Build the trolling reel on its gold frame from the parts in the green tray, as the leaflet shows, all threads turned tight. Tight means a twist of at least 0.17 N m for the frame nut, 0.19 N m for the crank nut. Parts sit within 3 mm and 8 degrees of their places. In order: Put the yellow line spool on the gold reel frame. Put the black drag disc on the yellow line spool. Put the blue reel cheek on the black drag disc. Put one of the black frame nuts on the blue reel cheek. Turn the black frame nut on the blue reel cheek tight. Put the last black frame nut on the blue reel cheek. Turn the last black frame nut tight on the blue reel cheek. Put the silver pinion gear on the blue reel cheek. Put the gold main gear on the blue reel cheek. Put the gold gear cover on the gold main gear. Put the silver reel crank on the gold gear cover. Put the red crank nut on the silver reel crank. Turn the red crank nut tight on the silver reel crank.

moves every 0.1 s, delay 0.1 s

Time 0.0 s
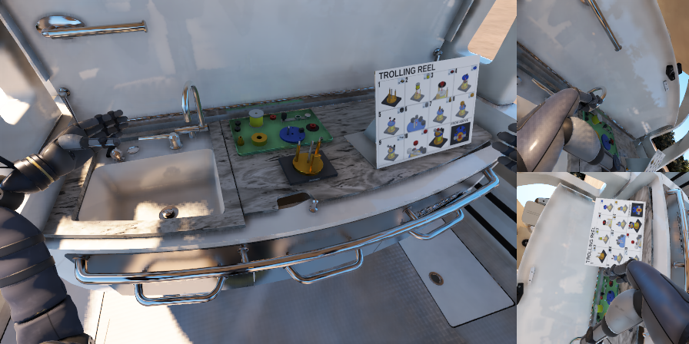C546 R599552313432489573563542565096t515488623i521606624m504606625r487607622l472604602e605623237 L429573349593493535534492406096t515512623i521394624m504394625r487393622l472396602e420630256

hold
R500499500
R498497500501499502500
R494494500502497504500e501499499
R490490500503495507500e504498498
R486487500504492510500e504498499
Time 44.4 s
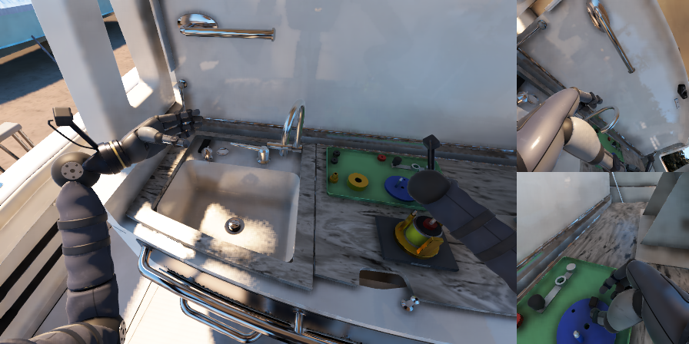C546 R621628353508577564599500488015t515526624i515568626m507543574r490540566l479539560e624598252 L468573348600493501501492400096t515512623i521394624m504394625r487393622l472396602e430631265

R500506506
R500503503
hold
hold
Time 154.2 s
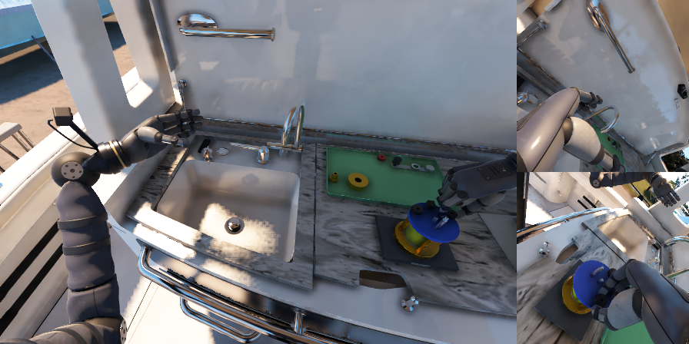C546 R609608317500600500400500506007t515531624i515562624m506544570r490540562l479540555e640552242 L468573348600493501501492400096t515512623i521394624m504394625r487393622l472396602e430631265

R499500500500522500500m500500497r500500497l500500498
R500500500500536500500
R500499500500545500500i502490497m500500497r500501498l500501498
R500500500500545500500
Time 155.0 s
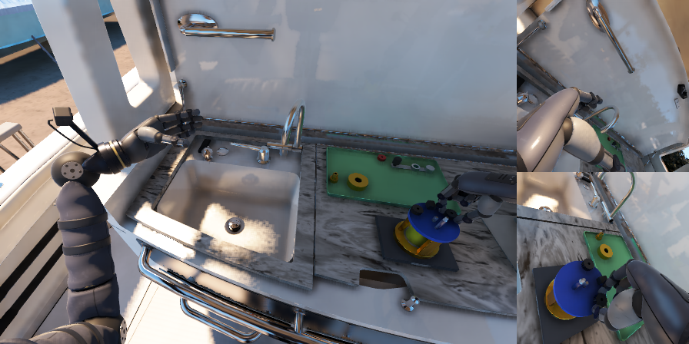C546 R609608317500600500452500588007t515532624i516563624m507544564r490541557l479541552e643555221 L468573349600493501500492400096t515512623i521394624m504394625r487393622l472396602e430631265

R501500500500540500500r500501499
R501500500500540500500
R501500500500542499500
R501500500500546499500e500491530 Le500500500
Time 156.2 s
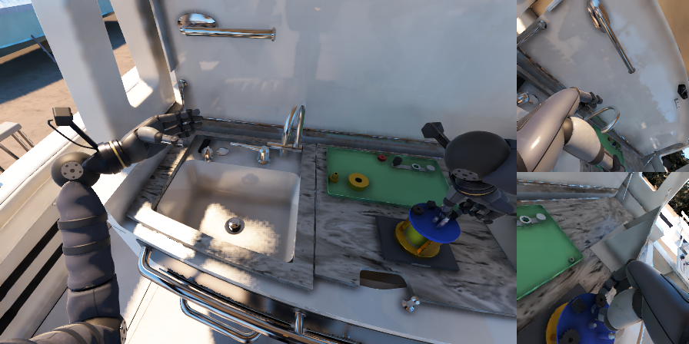C546 R610608317500600500600500502008t515531624i515562624m507545563r490543556l478541551e635548256 L468573348600493501501492400096t515512623i521394624m504394625r487393622l472396602e430631265

R501499498500498500500t500498500i500502500r500499500
R501499499500485500500i500502500
R500499500500470501500i500502500
R500499500500456501500i500501500
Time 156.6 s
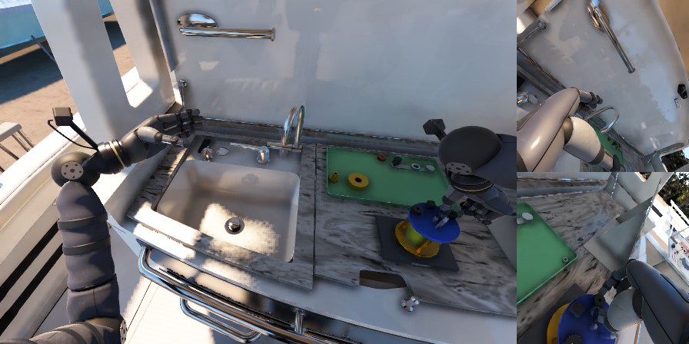C546 R610607317500600500599500513012t515528624i515564625m507545563r490542556l478541551e637548252 L468573348600493501500492400096t515512623i521394624m504394625r487393622l472396602e430631265

R500499500500450500500
R500499500500448500500i500499500
R500499500501448501500
R499499500501450501500
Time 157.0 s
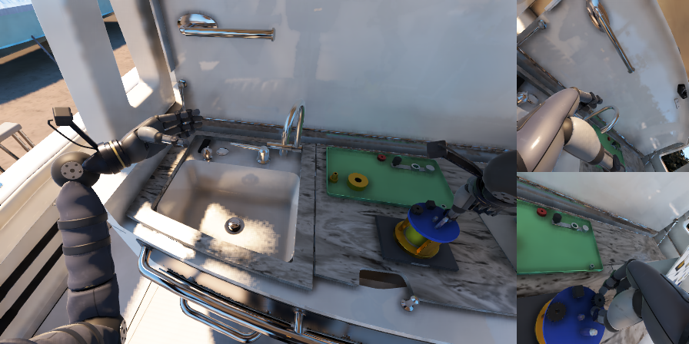C546 R610607317500600498564501577012t515528624i515565625m507545563r490542556l478541551e642553230 L468573349600493501500492400096t515512623i521394624m504394625r487393622l472396602e430631265

R499499500501453500500t500499500m500500501r500500501
R499500500501457501500
R500500500501459501500
R500499501501460501500
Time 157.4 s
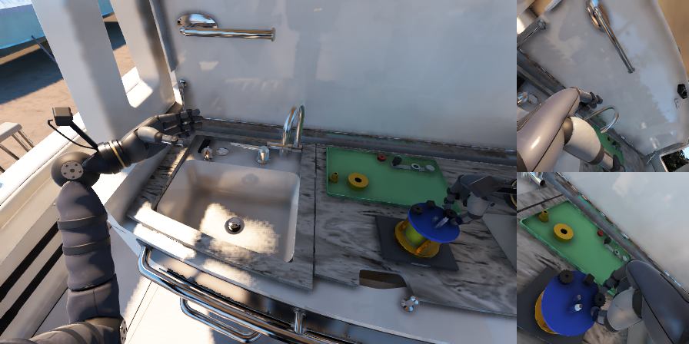C546 R609607317501600499507501600013t515528624i515565625m507545563r490542557l478541551e642555220 L468573349600493501500492400096t515512623i521394624m504394625r487393622l472396602e430631265

R500499501501460501500
R500500500500460501500
R500500500500459501500
R499500500500458501500e499492525 Le500500500
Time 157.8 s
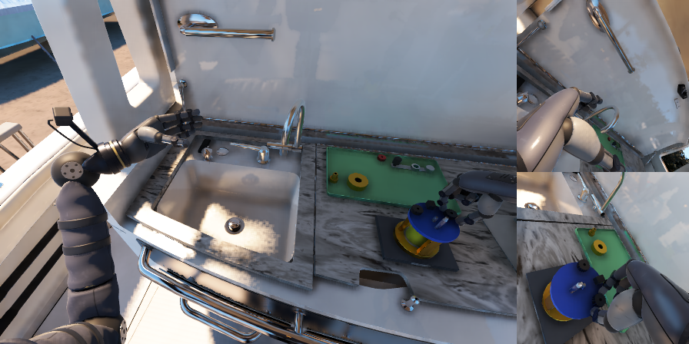C546 R609607317500600499449501586013t515527624i515565625m507545564r490542557l478541551e643555221 L468573348600493501501492400096t515512623i521394624m504394625r487393622l472396602e430631265

R499500500500454500500
R499499500501452500500t500504500i500502500m500499511r500499509l501498509
R499501500500460501500t500505500
R500502501500473501500r500499507
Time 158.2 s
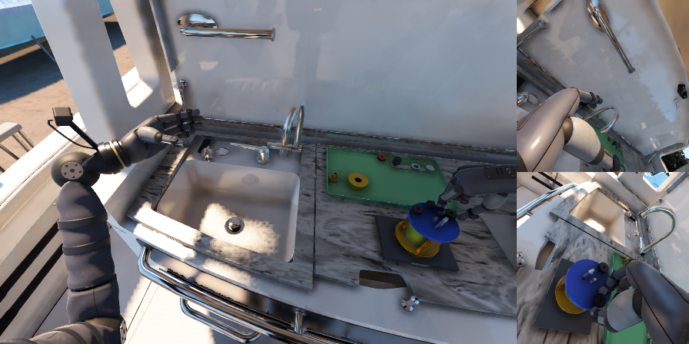C546 R609607317500600500404500527011t515529624i515566625m507543569r490541562l479540556e641551238 L468573348600493501501492400096t515512623i521394624m504394625r487393622l472396602e430631265

R500502500500486500500t500501499
Rt500505498i501495499m500500499r500500499l500500499
Rt500510497i501490498m500500497r500500497l500500497
Rt501513496i502488497
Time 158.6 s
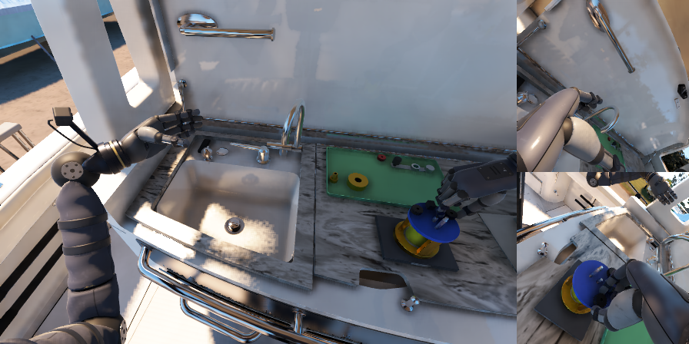C546 R609608317500600500400500508010t515530624i515566625m507543574r490540566l479539560e640551242 L468573348600493501501492400096t515512623i521394624m504394625r487393622l472396602e430631265

R499499500500501500500m500500497r500500497l501500497
R499499500500509500500t501513497m500500497r500500497
R499500500500520500500m500500497l501501498
R500500500500533499500m500500497r500500497l500500498
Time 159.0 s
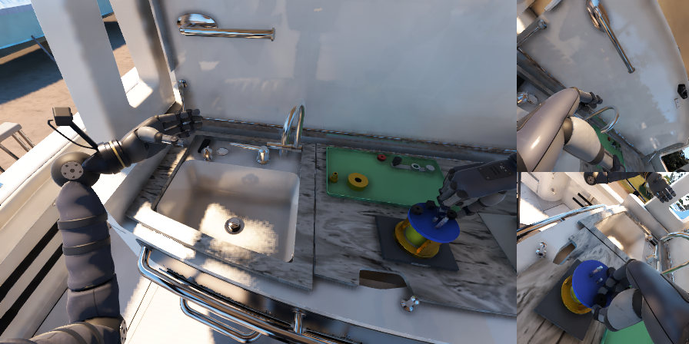C546 R609608317500600500401500514007t515531624i517563624m507544570r490540562l479539556e641551240 L468573348600493501501492400096t515512623i521394624m504394625r487393622l472396602e430631265

R500500500500543499500t502512497i500493498m500500497l500500498
R500500500501546500500t502506498i500496499m500500497r500501497l500500498
R500500501501545500500t501504499i499498500m500500497l500501498
R500500501500542500500m500501498
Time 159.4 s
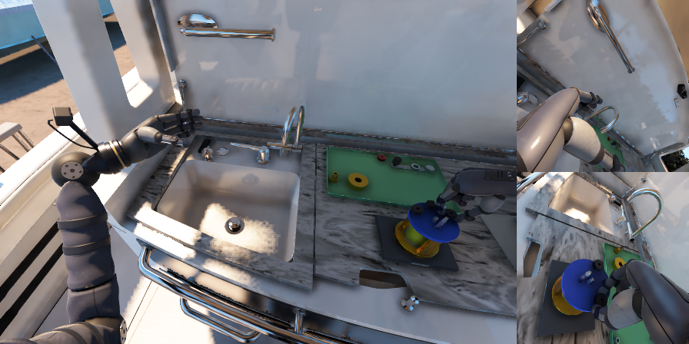C546 R609608317500600500426501567007t515532624i516563624m507544566r490540559l479540553e643554226 L468573349600493501500492400096t515512623i521394624m504394625r487393622l472396602e430631265

R501500501500540500500t501506498i500496499r499502499l500501499
R501501501500539500500t502508498i501494498
R500500500500539500500t502509498i501493498m500501499l500501499
R500500500500540500500t502511497i501492498r500501499
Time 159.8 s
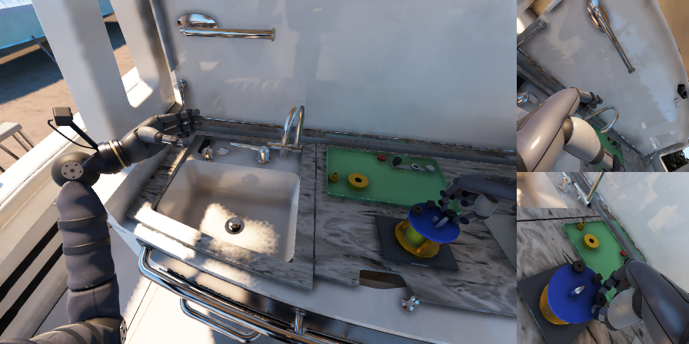C546 R609608317500600499479501598008t515531624i516563624m507544564r490542557l478541552e642555219 L468573349600493501500492400096t515512623i521394624m504394625r487393622l472396602e430631265

R500500500500542500500t502511497i501490498
R500500500500545499500t502512496i501490497e500491528 Le500500500
R501500500499547499500t502513496i501488496
R501500500499548499500t503513496
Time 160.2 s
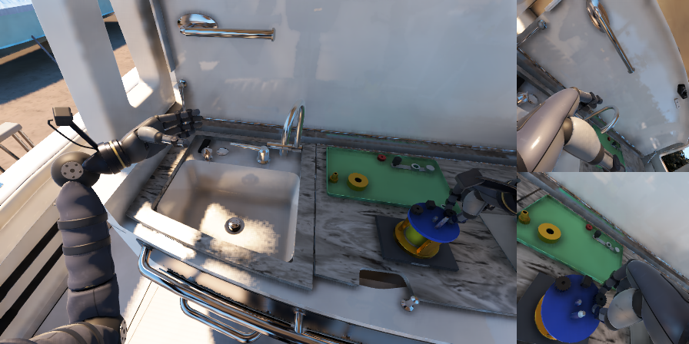C546 R609608317499600500541500591007t514532624i516564625m507545563r490543556l478542551e643553226 L468573349600493501501492400096t515512623i521394624m504394625r487393622l472396602e430631265

R501500500499549499500
R501500500499549499500e488488551
R501500500499545499500
R501500500499539499500t502512497i502490498
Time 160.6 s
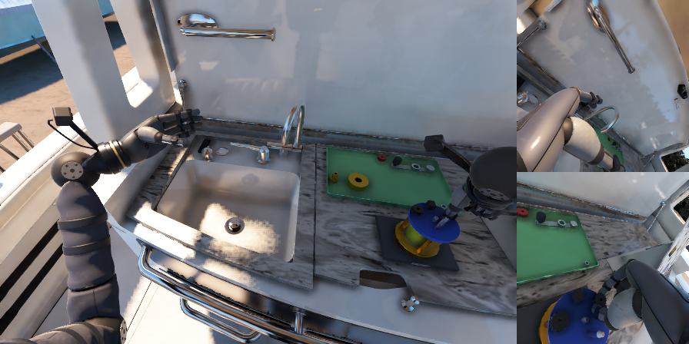C546 R609608317499600501595500533008t515532624i515563624m507545563r490543556l478542551e638548250 L468573348600493501501492400096t515512623i521394624m504394625r487393622l472396602e430631265

R501500499498528499500t501506499i501496499
R501500499498515500500t501500500i500501500
R501500499499501500500t501499500i500502500
R501499499499488500500t501498500
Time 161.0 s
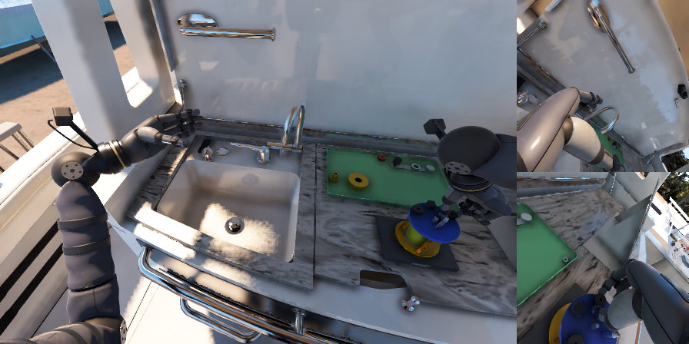C546 R609608317500600501600500499009t514531624i516563625m507545563r490543556l478542551e636548256 L468573348600493501501492400096t515512623i521394624m504394625r487393622l472396602e430631265

R501499499499472500500i500501500e509497477
R501499500500458500500i499499500
R500499500500451500500t500501499
R500499499500449500500
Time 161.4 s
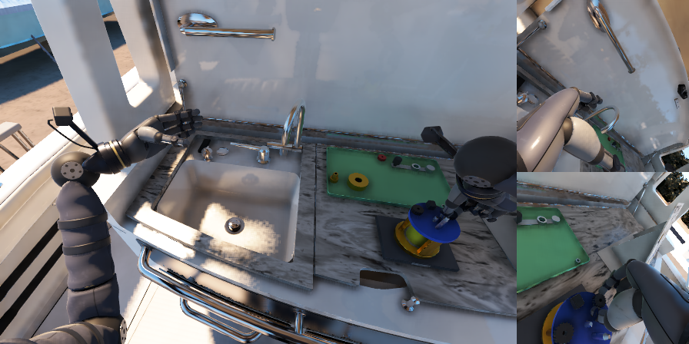C546 R610607317500600500589500546012t515528624i515565625m507545563r490543556l478542551e641549242 L468573348600493501500492400096t515512623i521394624m504394625r487393622l472396602e430631265

R500499500500449500500
R500499500500449501500
R500499500501452501500i500499499
R500499500501456501500
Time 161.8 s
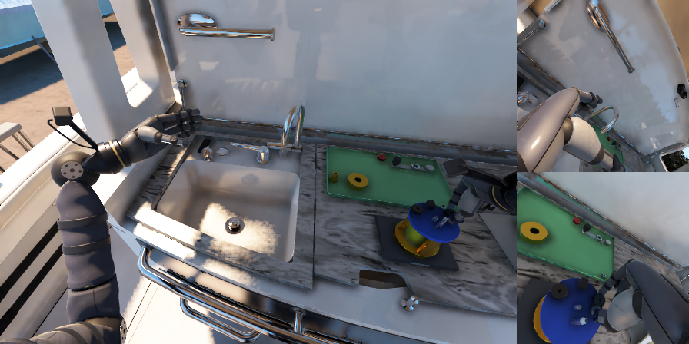C546 R609607317500600498531501595011t515529623i515565625m507545563r490543556l478542551e643554222 L468573348600493501500492400096t515512623i521394624m504394625r487393622l472396602e430631265

R500500500501459501500
R500500500501460501500
R500499500500461501500
R500500500500460501500i501498500
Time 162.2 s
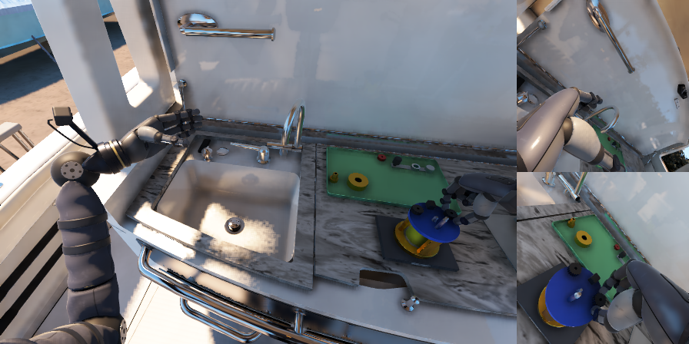C546 R609607317501600499469501595011t515529623i515565624m507545563r490543556l478542551e642555220 L468573348600493501501492400096t515512623i521394624m504394625r487393622l472396602e430631265

R500500500500459501500
R500500501500457500500e499491526 Le500500499
R499500500500453500500i500497499
R499499500501454501500t500502501i500503501m499498511r500497510l501497509
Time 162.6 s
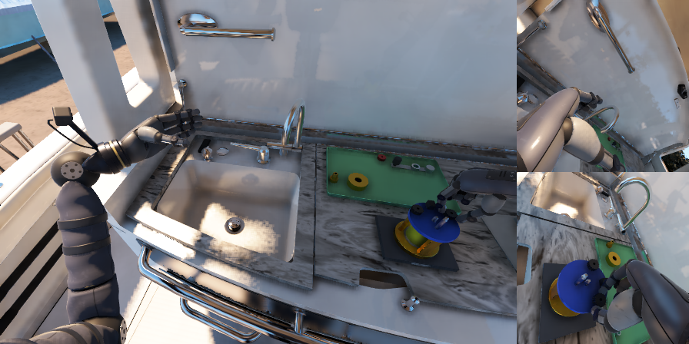C546 R609607317500600499424501565011t515529623i516565625m507545563r490543556l478542551e642553227 L468573348600493501501492400096t515512623i521394624m504394625r487393622l472396602e430631265

R499502500500463501500i499503501
R500502500500476500500t500499501
R500502500500488500500t500504499i500495499m500501502r500500501l500500501
Rt501510497i502489497m500500497r500500497l500500498
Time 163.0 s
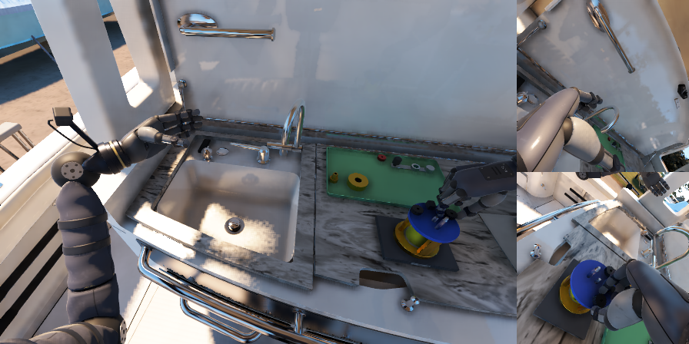C546 R609607317500600500401500513011t515529625i515568626m506543574r490540566l479539560e641551240 L468573348600493501501492400096t515512623i521394624m504394625r487393622l472396602e430631265

Rt501513496i502486496l501500497
Rm500500497r500500497
R499500500500503499500t501513496i501489497m500500497r500500497l501501497
R499500500500513499500m500500497
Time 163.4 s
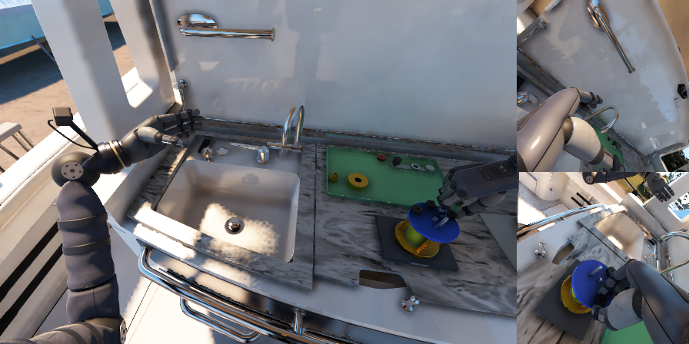C546 R609608317500600500401500512007t515531624i516563624m506543570r490540562l479539557e641551240 L468573348600493501501492400096t515512623i521394624m504394625r487393622l472396602e430631265

R500500500500525500500m500500497r500500497l500500498
R501500499500538500500m500500497r500501497l500500498
R501500500500546500500
R500500500501545500500m500500497r500501498l500501498
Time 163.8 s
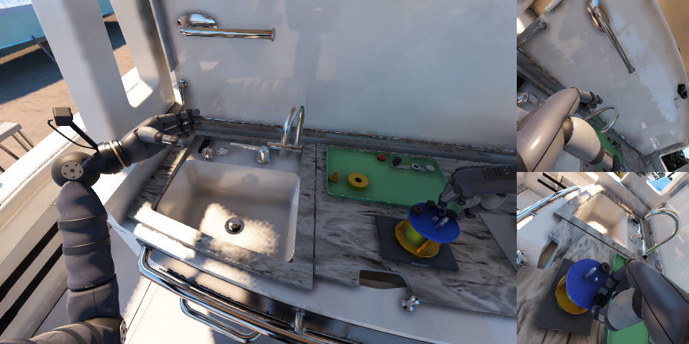C546 R609608317500600499412501547007t515531624i516562625m506543567r490540559l479539554e642552232 L468573348600493501500492400096t515512623i521394624m504394625r487393622l472396602e430631265

R501500500501542500500
R501500500500540500500
R500501500500539500500t503512497m500501499r499501499l500501499
R500501500500539499500
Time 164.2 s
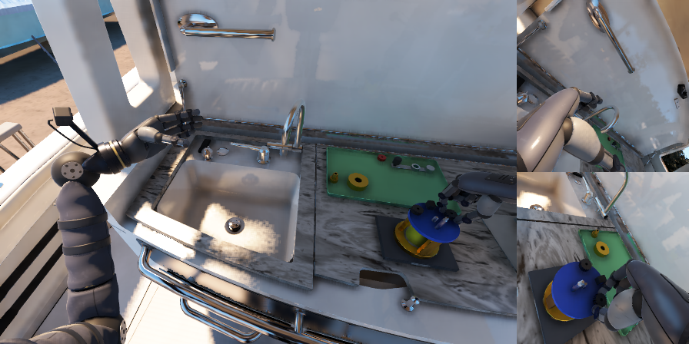C546 R609608317500600500465500594007t515531624i516563625m506543564r490541557l479540552e643555219 L468573348600493501500492400096t515512623i521394624m504394625r487393622l472396602e430631265

R501501500499539499500
R501501500500541500500m500501499r500501499l500501499
R501501500500543500500e500494520
R501501500500546500500
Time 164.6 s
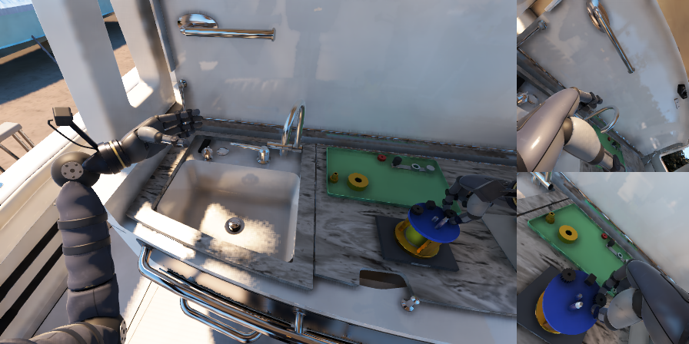C546 R609608317500600500525500597007t516532624i516563625m506545563r490542556l478542551e643554224 L468573348600493501501492400096t515512623i521394624m504394625r487393622l472396602e430631265

R501501500500550499500e496486545 Le500500499
R501501500499552499500
R501500500499553499500
R501500500499548500500e485490549
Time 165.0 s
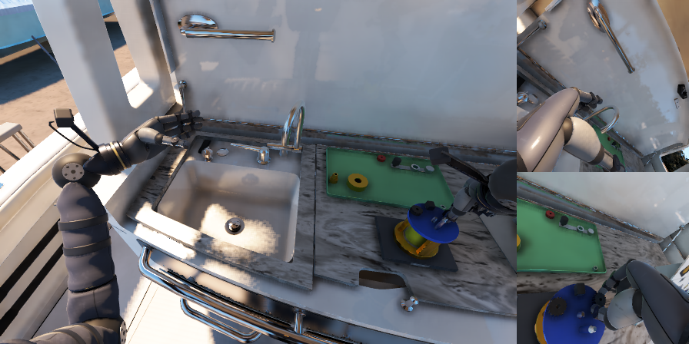C546 R610608317500600500585500553008t517531624i516563625m506545562r490542556l478542551e640550245 L468574348600493501501492400096t515512623i521394624m504394625r487393622l472396602e430631265

R501501500499540500500t500510497i501491497
R501500499500527499500t500504499i500497499
R501500499500514500500t501500500i500501500
R501500499499499500500t501499500i500502500
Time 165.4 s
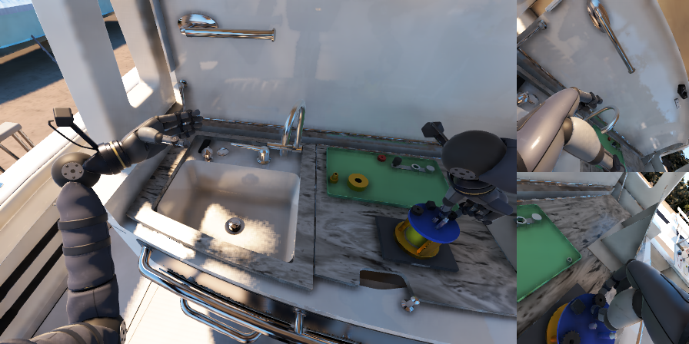C546 R610608317500600501600500504009t516530624i515563625m506545562r490542556l478542551e636548255 L468574348600493501501492400096t515512623i521394624m504394625r487393622l472396602e430631265

R500500499499486500500t501499500i500503500
R500499500500470501500
R501499500500457501500i500501500
R500499499500452500500i500499500
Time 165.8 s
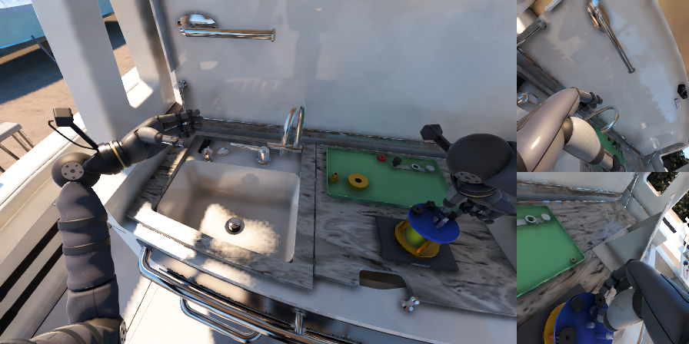C546 R610608317500600500596500527012t517528625i515565625m506545562r490542556l478542551e638548250 L468574348600493501501492400096t515512623i521394624m504394625r487393622l472396602e430631265

R500498500500451500500i500499500
R500498501501450501500t499498499m500499502r500499502l500499501
R499499501501451501500t499498500i500501501m500499505l500498504
R499500500501454500500m500499506r500498506l500499503
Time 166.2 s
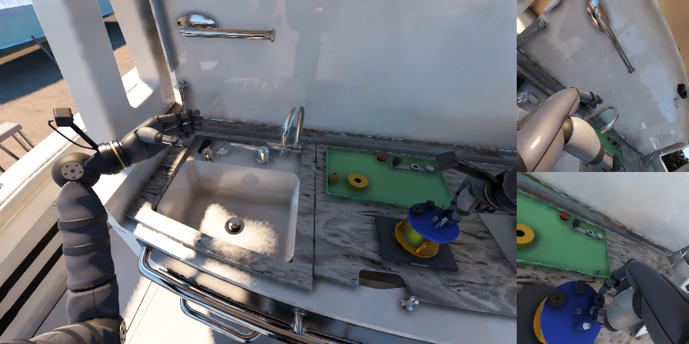C546 R610607317500600499545501589012t516527624i515565625m506544563r490542557l478541552e643554225 L468574348600493501500492400096t515512623i521394624m504394625r487393622l472396602e430631265

R500500500501457501500i500501500m500500504l500500503
R500499501501459501500t499500500m500501504r500499504l500500503
R500499501501460501500m500500502r500500502l501500502
R500499500501460501500i499501500m500500502r500500502l501500502
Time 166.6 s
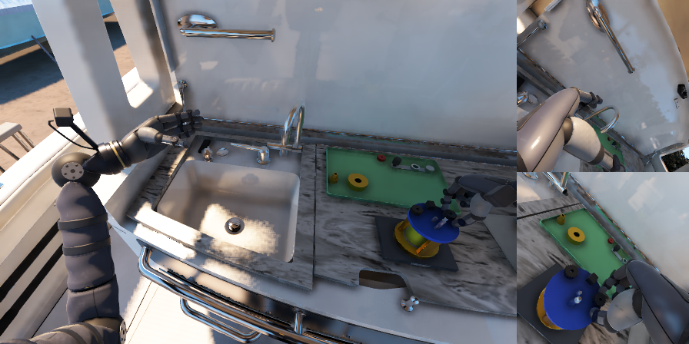C546 R609607317501600499489501599014t516526624i516567625m506544569r490540562l478541555e642555219 L468574349600493501500492400096t515512623i521394624m504394625r487393622l472396602e430631265

R500499501500460501500m500500502r500500502
R500499501500460501500m500500502r500500502l500500502
R500500501500457501500m500500502r500500502e499492526 Le500501500
R500500500500453500500t500501500m500500503l501499502
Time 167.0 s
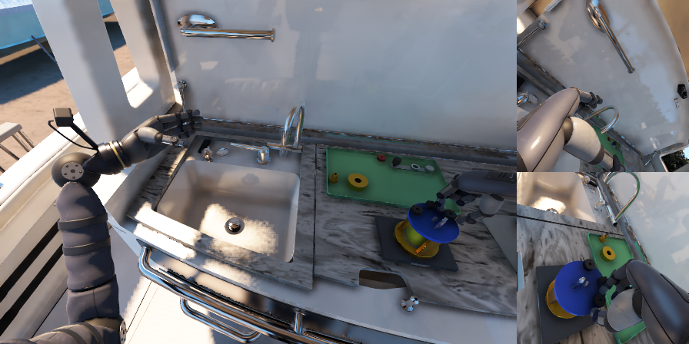C546 R609607317500600499428501570014t515526624i515567625m507544571r490540565l478540558e642553227 L468574348600493501501492400096t515512623i521394624m504394625r487393622l472396602e430631265

R498500500501458500500t500505500i500497500
R498503500500469501500
R500502500500482500500t500505500l500499500
R500501500500493500500t500499500i501496500
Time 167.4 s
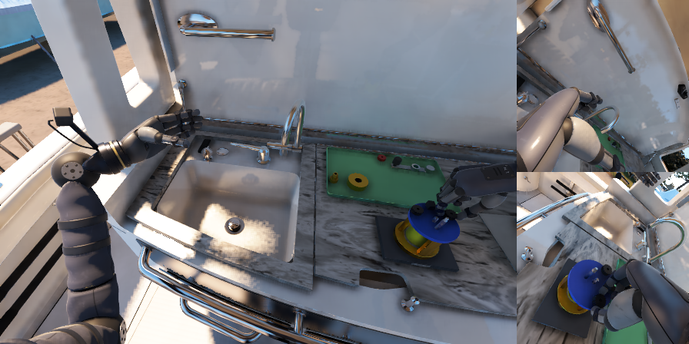C546 R609608317500600500402500521010t515529625i515564625m507544574r490540566l479540559e641551238 L468573348600493501501492400096t515512623i521394624m504394625r487393622l472396602e430631265

hold
Rt500505498
Rt500512497i501493497m500500497r500500498l500501498
R501501499500506500500t501516496i502488496r500500497l501500497
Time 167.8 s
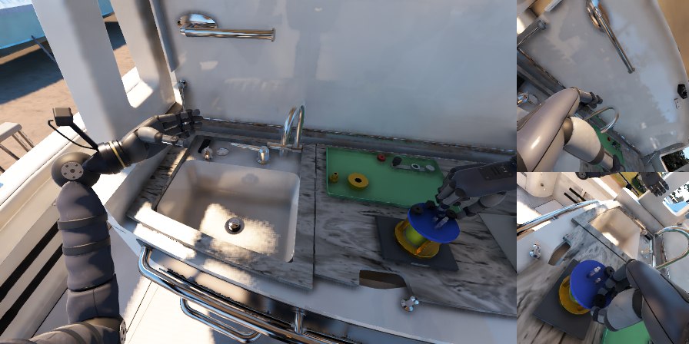C546 R609608317500600500402500518009t516529624i516563625m507544574r490540566l479539559e641551239 L468573348600493501501492400096t515512623i521394624m504394625r487393622l472396602e430631265

R501501499500516500500m500500497r500500497l501500497
R500501500500529499500m500500497r500500497l501501498
R500501500500542499500m500500497r500500497l501500498
R501501500500546500500m500500497r500500497l500500498
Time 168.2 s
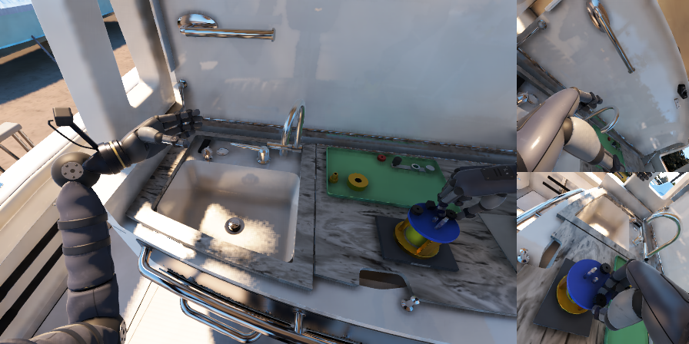C546 R609608317500600500413500549007t514531624i517562625m507544570r490540562l479540556e642553229 L468573349600493501500492400096t515512623i521394624m504394625r487393622l472396602e430631265

R501501500500544500500
R501501500500541500500t505513496m500500497r500501497l500500498
R501501500501540500500
R501501500501540499500m500500497r500501498l500501498
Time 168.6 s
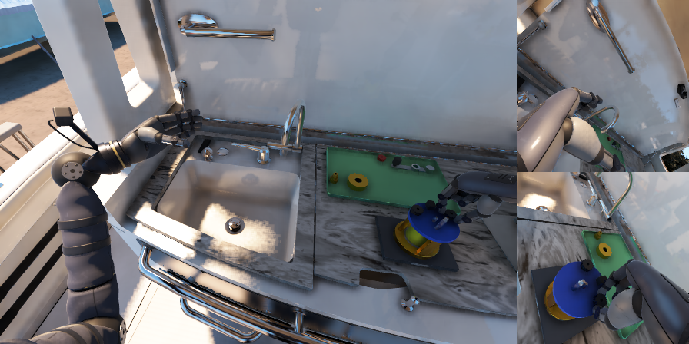C546 R609608317500600499454501589007t513532624i517562625m507544567r490540560l479540554e643555221 L468573349600493501500492400096t515512623i521394624m504394625r487393622l472396602e430631265

R501501500500540499500
R501501500500541500500m500501498r500501498
R500501500500542500500
R501501500499545499500m500501499r499501499l500501499e499489532 Le500500501
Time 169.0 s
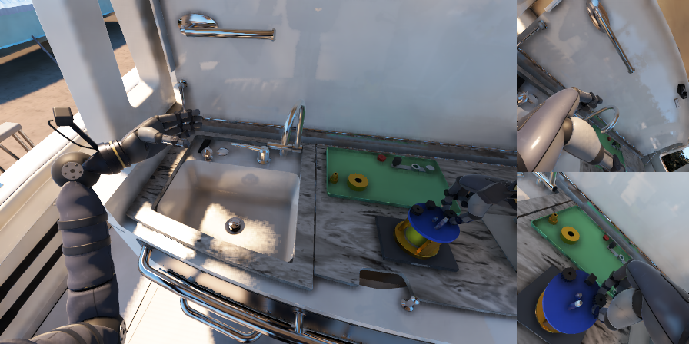C546 R610608317499600500514500599007t515532624i517563625m507544564r490541557l478540552e643555220 L468573349600493501501492400096t515512623i521394624m504394625r487393622l472396602e430631265

R501501500499549499500
R501501500500548499500
R500501500500543499500t504513496r500502499
R500501500499536500500
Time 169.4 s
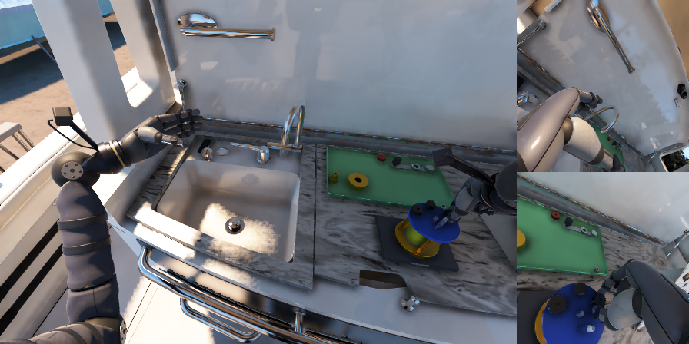C546 R610608317500600501580500560008t513531624i516562625m507545563r490542556l478541551e641549241 L468573348600493501501492400096t515512623i521394624m504394625r487393622l472396602e430631265

R499500501499529500500t507513496i501489496e492491530
R499500501499520500500
R499500502499513500500
R499500503499507500500t509513496
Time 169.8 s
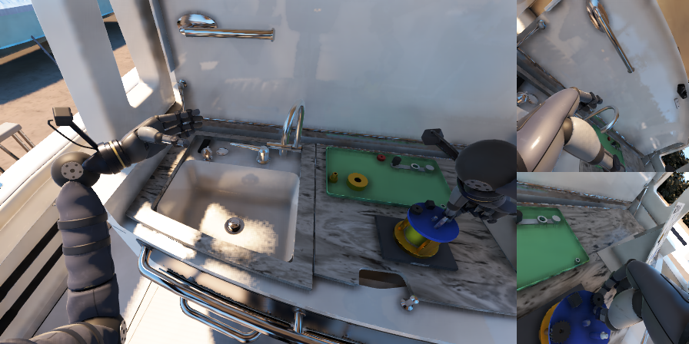C546 R610608317500600500596500528006t512532624i516561624m507545563r490543556l478542551e638547249 L468573349600493501501492400096t515512623i521394624m504394625r487393622l472396602e430631265

R499500503
hold
R499500503500500500500
hold
R500500501t510513496i501491497
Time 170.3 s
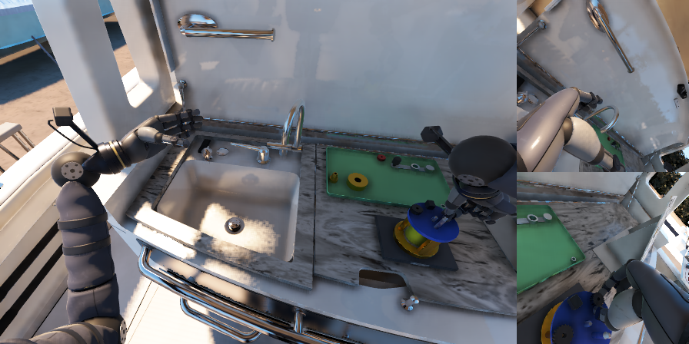C546 R610608317500600500598500522006t512532624i516561624m507545563r490543556l478542551e637547252 L468573349600493501501492400096t515512623i521394624m504394625r487393622l472396602e430631266

hold
hold
hold
R499500504500497500500t507512497i501492498
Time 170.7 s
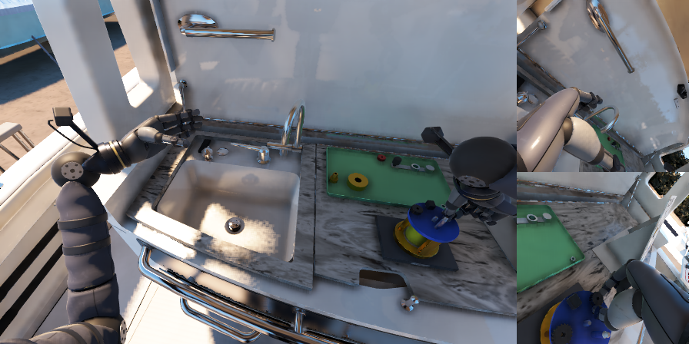C546 R610608316500600500598500522006t514532624i516561624m507545563r490543556l478542551e638547251 L468573349600493501501492400096t515512623i521394624m504394625r487393622l472396602e430631266

R499500505500493500500t503505499i500496499
R499500505500488501500t500499500i500500499
R499500504500482501500t500499500i500501500
R499499503500470501500t500498500i500502500
